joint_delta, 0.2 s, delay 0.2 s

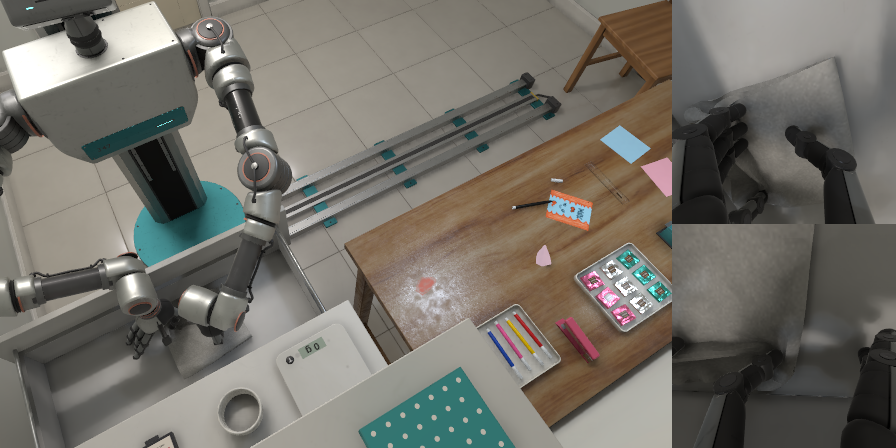R joints 76 36 -109 115 66 -71 168, 504 -161 619, 2 -1 -100, 12 -99 1, 82, tips 0 -10 144, 23 100 132, 0 89 139, -23 99 132. L joints 80 -3 -114 49 -79 70 30, 573 -40 619, -8 3 -100, 93 -35 -9, 43, tips 0 11 144, 23 -51 147, 0 -50 147, -23 -51 147. Torso joints 534. Base. Camera 1050 30 1857, -42 25 -87, 51 86 1

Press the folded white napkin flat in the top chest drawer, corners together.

R498499499496501501498501t500499501i500503498m500500500r500500501 L496497499493501502496516t500503501i500486501m500486501r500486501 B500500500
